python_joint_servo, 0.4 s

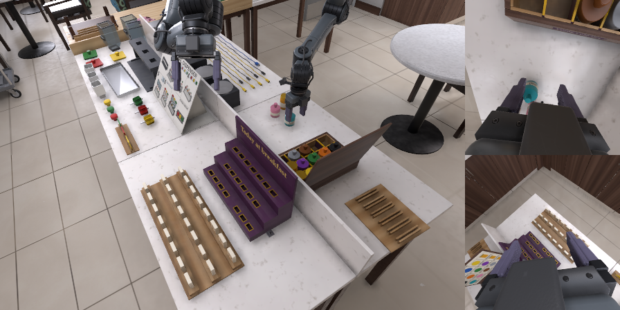R joints 30 20 -37 117 57 -101 -16, 571 -180 508, 65 0 -76, 0 -100 0, 94. L joints -29 10 -30 107 25 -75 40, 202 136 108, 0 0 -100, 55 -83 0, 66. Torso joints 776. Base. Camera 1192 -8 922, -67 -10 -73, -8 99 -6
right.servo_j([0.522, 0.349, -0.650, 2.034, 1.001, -1.761, -0.280])
right.gripper.move(0.094)
left.servo_j([-0.505, 0.177, -0.518, 1.860, 0.433, -1.313, 0.702])
left.gripper.move(0.066)
torso.move(0.776)
base.move(0.000, 0.000, 0.000)

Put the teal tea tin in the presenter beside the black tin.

right.servo_j([0.524, 0.349, -0.651, 2.034, 1.000, -1.761, -0.279])
left.servo_j([-0.594, 0.253, -0.641, 1.871, 0.497, -1.210, 0.780])
